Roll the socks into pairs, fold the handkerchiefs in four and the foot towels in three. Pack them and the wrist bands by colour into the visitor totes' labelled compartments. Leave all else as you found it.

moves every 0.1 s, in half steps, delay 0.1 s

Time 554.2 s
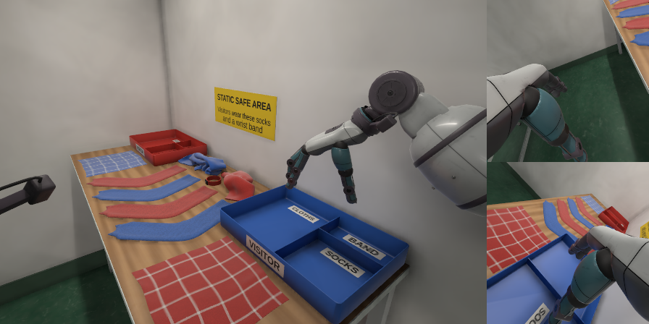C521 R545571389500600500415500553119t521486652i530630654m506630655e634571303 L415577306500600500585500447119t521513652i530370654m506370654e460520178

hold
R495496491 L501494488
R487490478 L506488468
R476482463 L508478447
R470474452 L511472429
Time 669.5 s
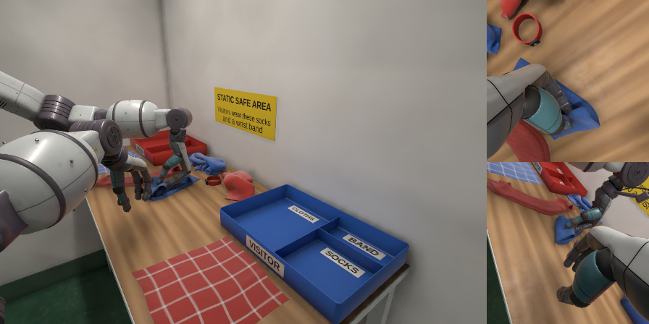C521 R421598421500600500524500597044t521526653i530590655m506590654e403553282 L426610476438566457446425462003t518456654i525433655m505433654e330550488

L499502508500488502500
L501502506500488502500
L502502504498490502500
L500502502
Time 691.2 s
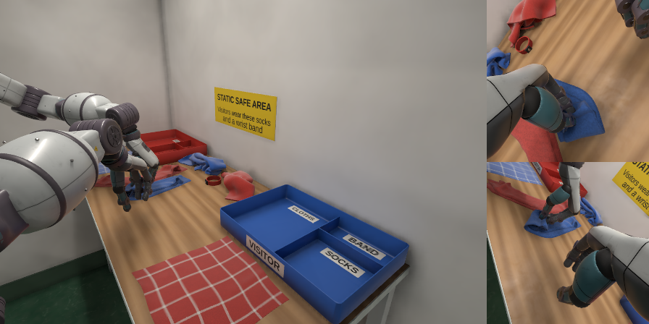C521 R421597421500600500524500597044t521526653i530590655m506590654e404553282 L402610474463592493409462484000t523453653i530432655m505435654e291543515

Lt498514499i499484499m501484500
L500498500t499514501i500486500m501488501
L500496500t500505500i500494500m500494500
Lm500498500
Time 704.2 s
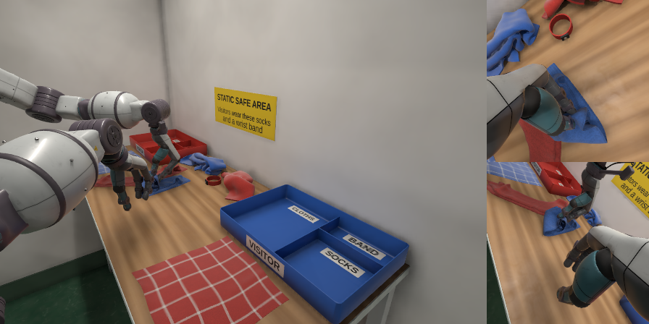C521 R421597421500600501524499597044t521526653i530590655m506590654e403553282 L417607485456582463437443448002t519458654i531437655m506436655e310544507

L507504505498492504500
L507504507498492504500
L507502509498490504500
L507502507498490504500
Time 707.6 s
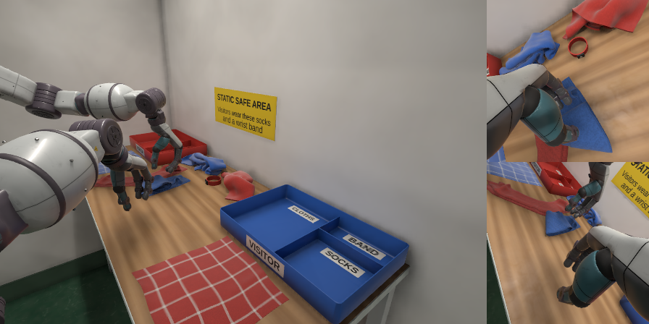C521 R421597421500600501524499597044t521526653i530590655m506590654e403553282 L421598488472592473431461439047t521476653i530408655m506408655e304541512

L477494487515510478500
L476496485515510478500
L476498485515512480500
L475498487513512479500
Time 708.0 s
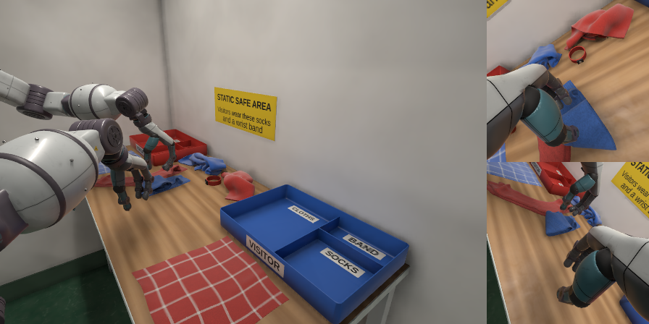C521 R421597421500600501524499597044t521526653i530590655m506590654e403553282 L417597486485598486422480442048t521476653i530408655m506408655e292543515

L477496487513512479500e448502512
L475496487513510479500e448502512
L475496487515510478500e447502508
L475500487515512478500
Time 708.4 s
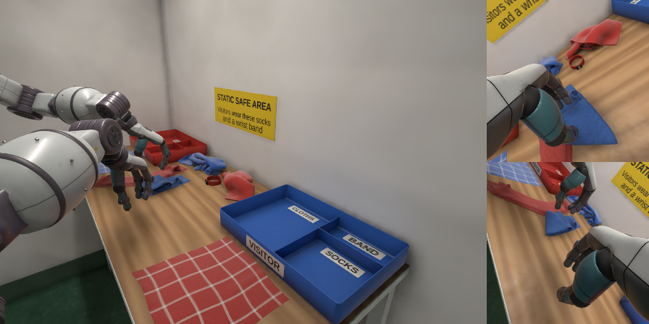C521 R421597421500600501524499597044t521526653i530590655m506590654e404553282 L413596484500600496415498447048t521476653i530408655m506408655e282544517

L477498487515512478500
L475500487513510479500
L477500487512510481500
L481498490510510483500
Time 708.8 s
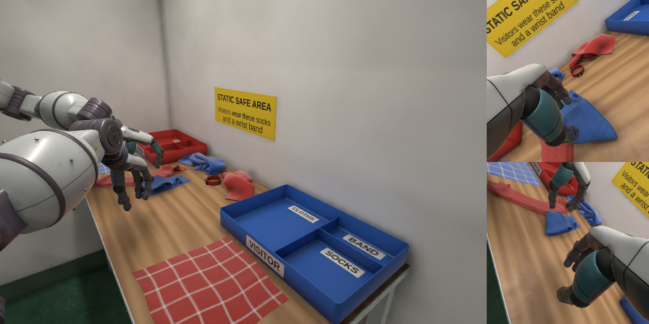C521 R421597421500600501524499597044t521526653i530590655m506590654e403553282 L408595482515599506412516455048t521476653i530408655m506408655e271545517

L485500492508508487500
L489500495507504491500
L495502495505502495500
L498502498
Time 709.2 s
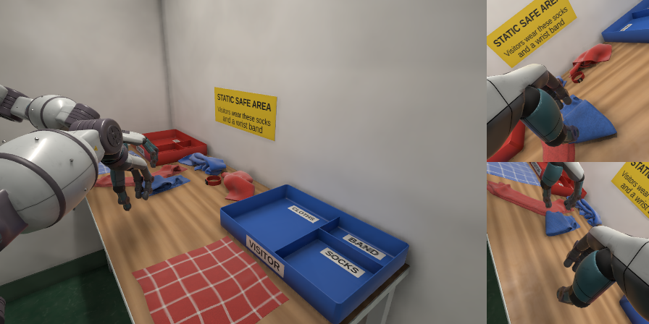C521 R421597421500600501524499597044t521526653i530590655m506590654e403553282 L406595481524596511412527460048t521476653i530408655m506408655e266546517

hold
hold
hold
L500508496500504500500t500497500i500502500m500502500
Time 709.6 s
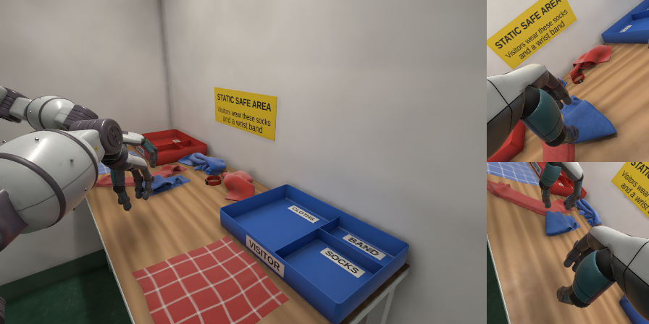C521 R421597421500600501524499597044t521526653i530590655m506590654e403553282 L406595480525596512412527461048t521476653i530408655m506408655e265546517

L501518490498508500500m500501500
L502530484498512500500t501490499i500506499m500503499
L504534482500514498500t500498500i500502500m500503500
L504538482500514498500t501495499i500504499m500503499e500504498
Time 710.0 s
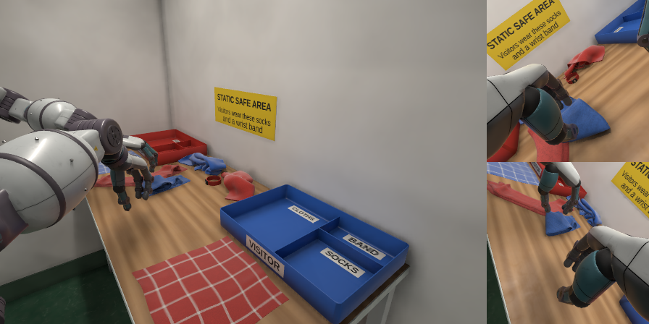C521 R421597421500600501524499597044t521526653i530590655m506590654e403553282 L406600478526596509409527468037t522469653i530413654m506411654e265547516

L504540484500510500500t500503500i500499500m500501500e500504498
L501544490498508500500
L503540494t500503501
L500536496500502500500
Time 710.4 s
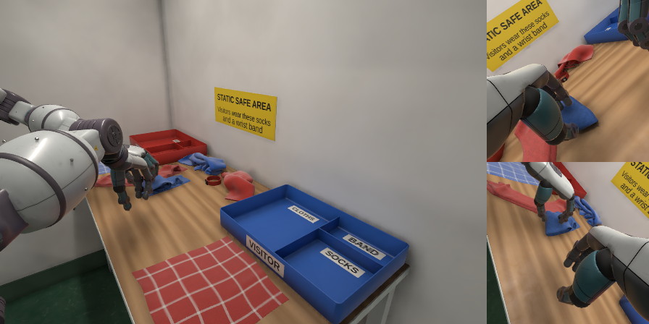C521 R421597421500600501524499597044t521526653i530590655m506590654e404553282 L407609475526596507408527473039t521472653i530412654m506412654e265549515

L500522496
L500510500
hold
hold
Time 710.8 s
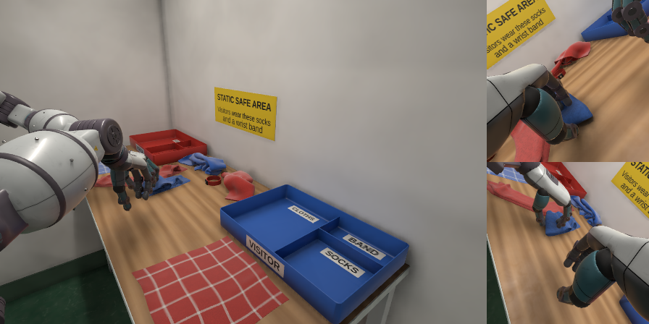C521 R421597421500600501524499597044t521526653i530590655m506590654e403553282 L407612475526596508408528473040t522472653i530412654m506412654e265550513

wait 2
L500502500
L500504500
L502504500
L502504502
L502504500
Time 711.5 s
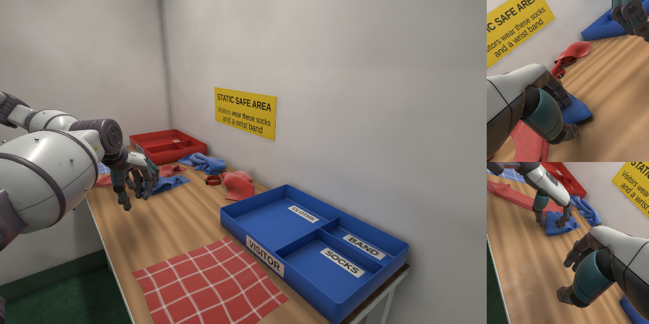C521 R421597421500600501524499597044t521526653i530590655m506590654e403553282 L407613475526596508408528473040t522472653i530412654m506412654e265550513

L500504500
hold
Lm500500501
hold
Lt500501500
Lt500498500i500501500m500502500
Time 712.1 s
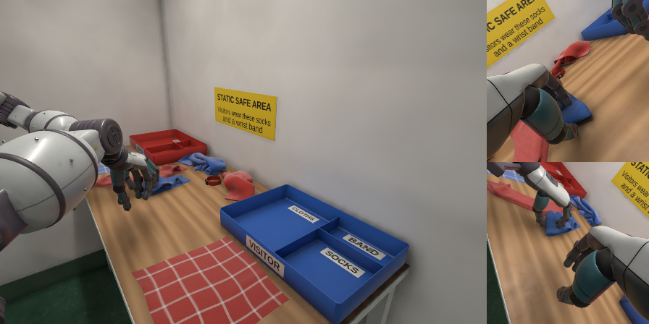C521 R421597421500600501524499597044t521526653i530590655m506590654e403553282 L407613475526596508408527473039t522471653i530412654m506412655e265550513

L502504500t500495500i500504500m500506499
hold
L504502500t500496500i500504500m500505500
L504502502t500496500i500504500m500505500
L504504502i500504500m500505500
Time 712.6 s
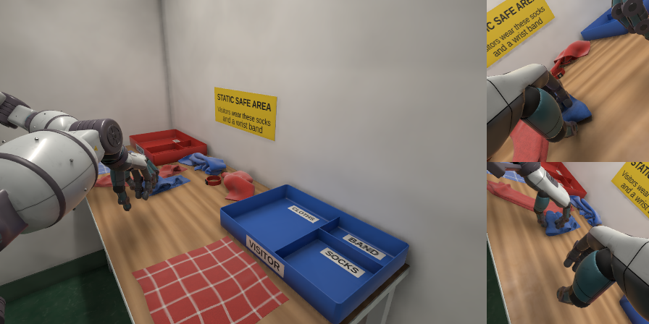C521 R421597421500600501524499597044t521526653i530590655m506590654e403553282 L408613475526596508408527473029t522466653i529417654m506418655e265551513

Lt499496500i500504500m500505500
L502502500t499496500i500504500m500505500
L504504500t500496500i500504500m500505500
Lt500496500i500504500m500506500
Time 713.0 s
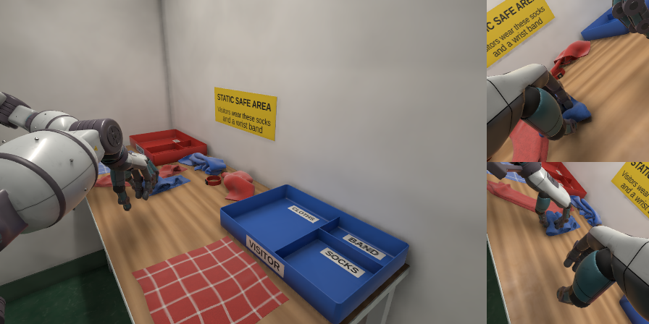C521 R421597421500600501524499597044t521526653i530590655m506590654e403553282 L408613475527596508408528473019t521462653i529422654m506423655e266551513

L502504502t500496500i500504500m500506499
L502504502t500495500i500504500m500501499
Lt500495500i500504500
L502504500t500495500i500505500
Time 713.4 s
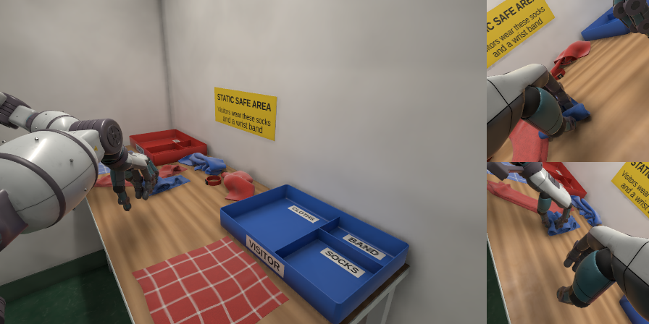C521 R421597421500600501524499597044t521526653i530590655m506590654e403553282 L409613476527596508408528473011t522457654i529426655m505425654e266551513

L504504500t500494500i500505500
Lt500494500i500506500m500499501
L504504500t500493499i500507499
Lt500497499i500508499
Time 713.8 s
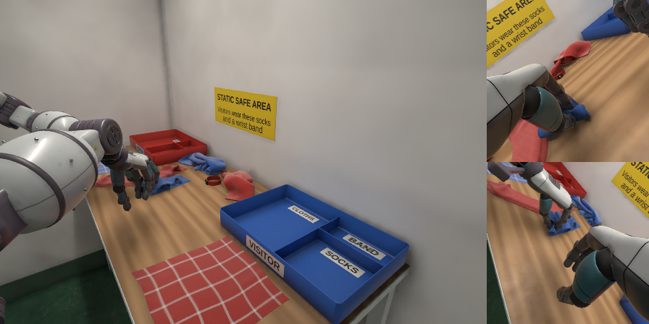C521 R421597421500600501524499597044t521526653i530590655m506590654e403553282 L409614476527596508408528473007t522455655i530429656m506425654e267551512

Lt500488497i500508498m500502500
Lt502476492i500515494m501506498
Lt504465486i499522490m501509496
Lt504463484i499524489m501510496
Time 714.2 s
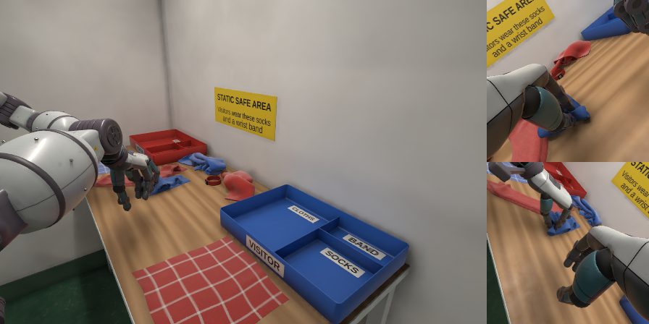C521 R421597421500600501524499597044t521526653i530590655m506590654e403553282 L410614476527596508408528473004t522453654i530431656m506426654e267551512

hold
Lm500508497
R502492502500500498500 L502498502500500502500
L502494504497498506500
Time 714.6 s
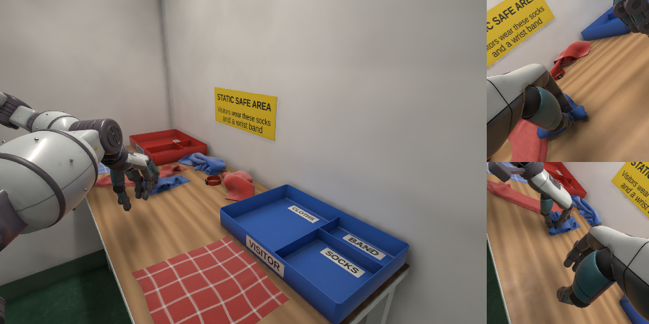C521 R421597421500600501524499597044t521526653i530590655m506590654e404553282 L410614475527596508408528473003t518452654i524430655m506429653e267551513

L505492505495496509500
R502502500 L507490505495494511500
L507488505494494513500
L505484505494492515500
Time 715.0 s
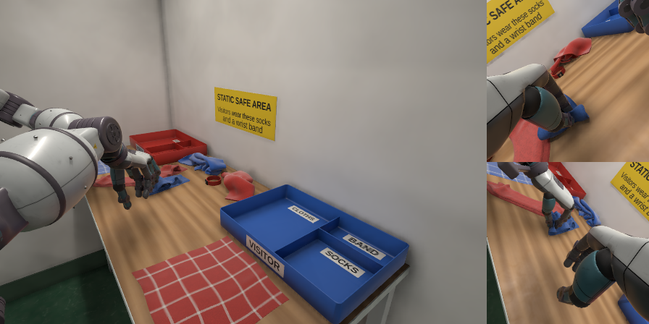C521 R421596422501600501524499597044t521526653i530590655m506590654e404552282 L410612476520598506407521470002t518452654i525430655m506429653e271549514

L505484505494492517500
L506484503496494518500
L508484503496494516500
L508484503494492515500
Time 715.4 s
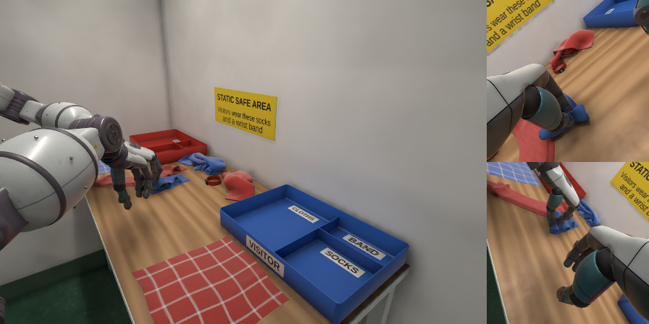C521 R421596422501600501524499597044t521526653i530590655m506590654e404552282 L411609477508600503407509465002t518452654i525431655m506429653e278547515

L507486505494492517500
L507488507494492515500
L509490507492492515500e534486504
L509492507492490515500
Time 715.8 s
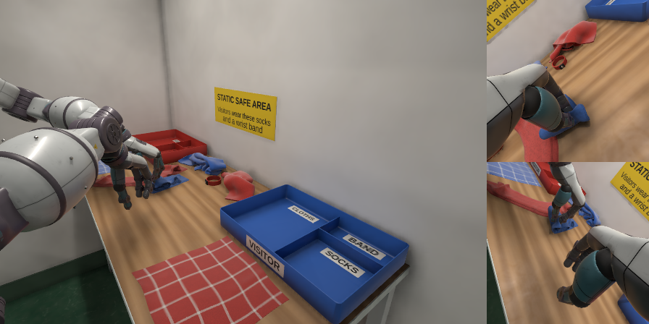C521 R421596422501600501524499597044t521526653i530590655m506590654e404552282 L412606478498600498409497459002t518452654i525431655m506429653e284545516

L511492509492490513500
L509496507492490513500
L509496509492490513500
L509494509492490513500
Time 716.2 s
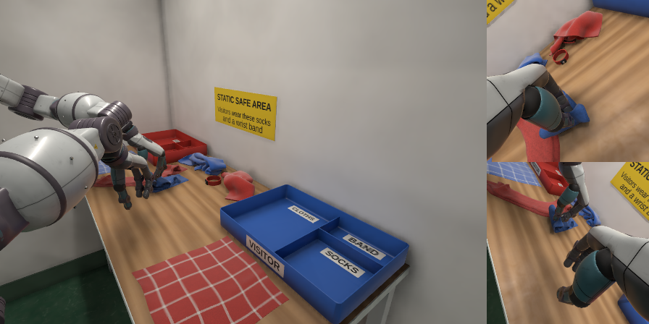C521 R421596422501600501524499597044t521526653i530590655m506590654e404552282 L414605479488599492413486453002t518453654i525431655m506429653e290543515

L509496509492490513500
L511496507492488513500
L511496509494488513500
L509496509494490513500
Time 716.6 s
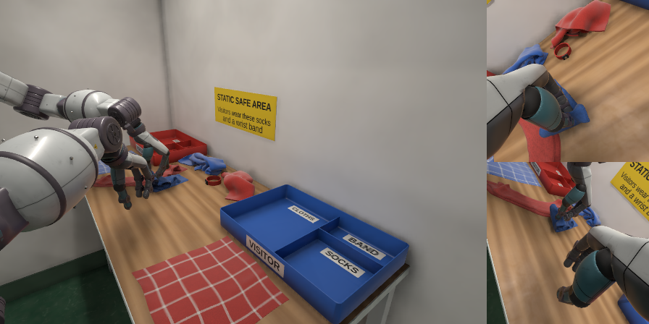C521 R421596422501600501524499597044t521526653i530590655m506590654e404552282 L415604481480597485419475448002t518453654i525431655m506430653e296543514

L509496507492490513500
L509496509492490513500
L511496509493490511500
L511498509493490511500
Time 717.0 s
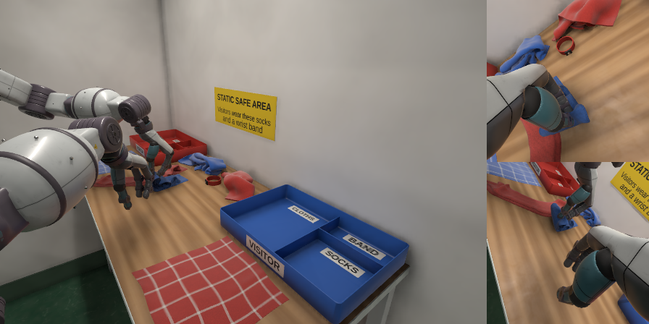C521 R421596422501600501524499597044t521526653i530590655m506590654e404552282 L417603482473594478425465444002t518453654i525431655m506430653e302542513

L509500509492488513500
L509502509491490511500
L509506509491490511500
L507508511491490511500
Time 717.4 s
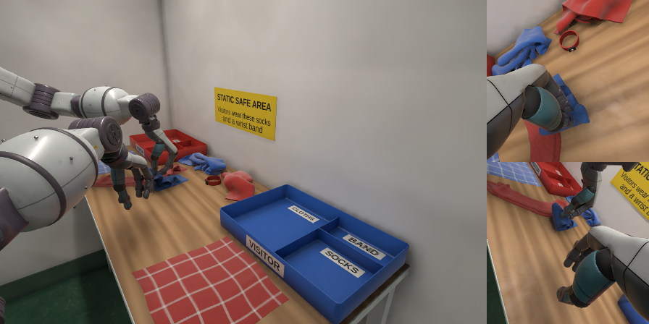C521 R421596422501600501524499597044t521526653i530590655m506590654e404552282 L419603484467589469433455441002t518453654i525431655m506430653e306542511

L507506511491488511500e521494494
L509506511491488509500
L509508511489490509500
L507510511489490511500
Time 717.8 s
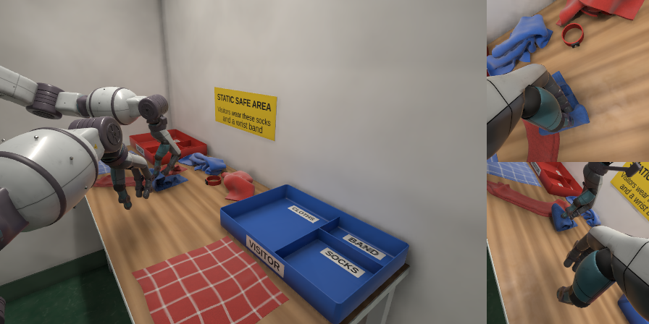C521 R421596422501600501524499597044t521526653i530590655m506590654e404552282 L420604485464584460442446439002t518453654i525432655m506430653e311541509

L507508509491490511500
L507506507493490509500
L505506507493492507500
L503504506495494505500
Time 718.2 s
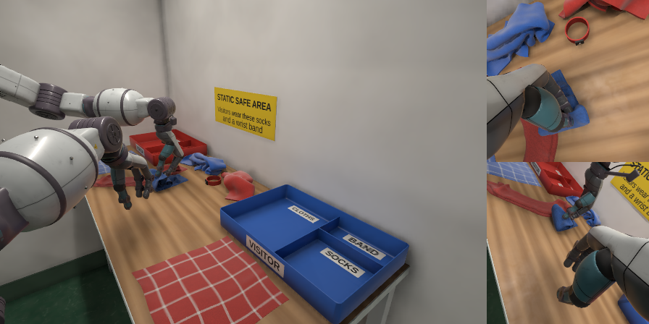C521 R421596422501600501524499597044t521526653i530590655m506590654e404552282 L421605487461578452450438440002t517453654i525432655m506430653e314541507

L503502504498496502500
hold
hold
hold
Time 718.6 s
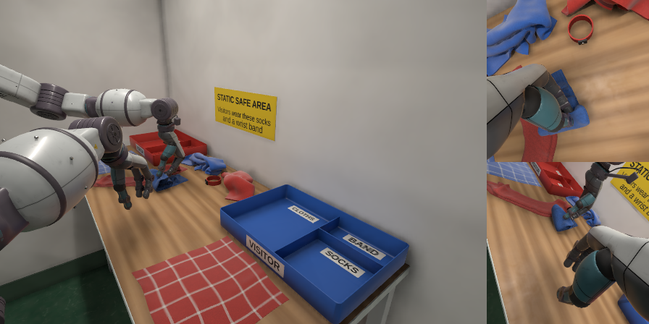C521 R421596422501600501524499597044t521526653i530590655m506590654e404552282 L422606488461577450452436440002t517453654i525432655m506430653e315541507

hold
hold
L498502500
L498502500498500502500
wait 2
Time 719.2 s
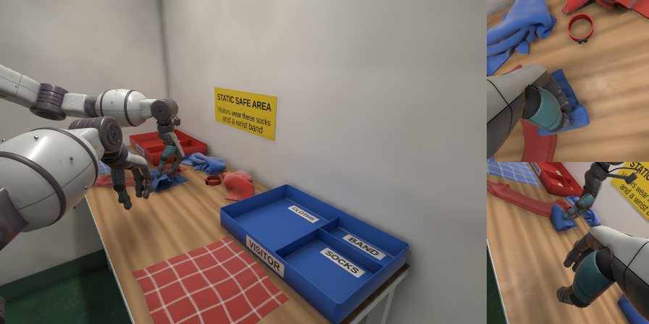C521 R421596422501600501524499597044t521526653i530590655m506590654e404552282 L422606487460576449453435440002t517453654i525432655m506430653e315541506

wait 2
L505500505
L511502509500502502500
L518502514498504502500
L522502517498506504500
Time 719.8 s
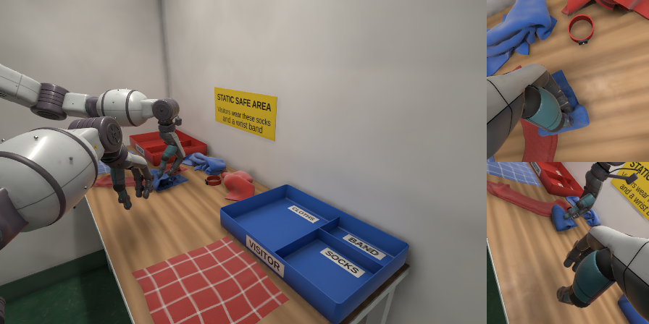C521 R421596422501600501524499597044t521526653i530590655m506590654e404552282 L423606489459576449453435441002t517453654i525432655m506430652e318540506

L524504519498506502500
L522508517500506500500
L514508516500506500500
L511504509
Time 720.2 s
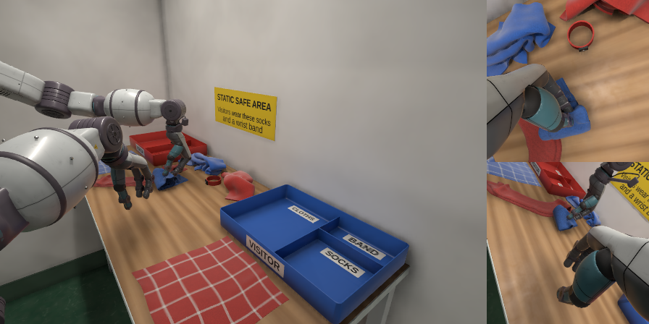C521 R421596422501600501524499597044t521526653i530590655m506590654e404552282 L428607492456575450451433444002t517453654i525432655m506430652e324538503

hold
hold
hold
hold
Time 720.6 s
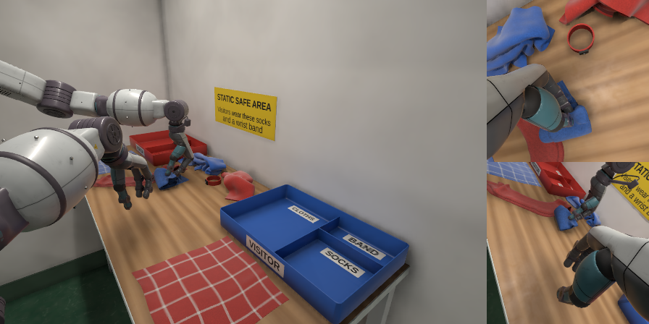C521 R421596422501600501524499597044t521526653i530590655m506590654e404552282 L429608493456574450450433445002t517453654i525432655m506430652e325538503

L500502502
Lt507466486i504522491m500505498
L500498500502500498500t506481493i504512495m500500499
Lt503502498i502493499m500492501
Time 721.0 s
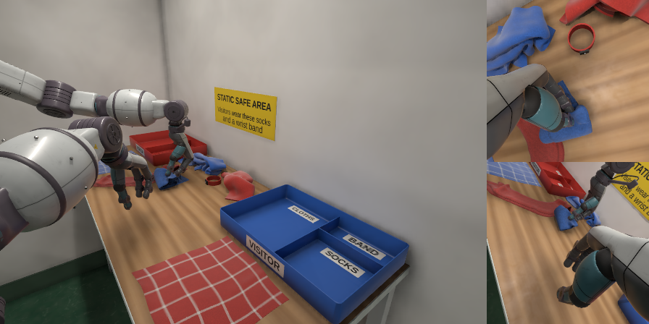C521 R421596422501600501524499597044t521526653i530590655m506590654e404552282 L429608493456575451450434444002t520453654i531433655m506429653e324538503

L500496500504500497500t501513499i499484501m500490502
L500496500t502515499i500486500m500490502
L500496500504502497500m500495501
L502496500t500504500i500498499
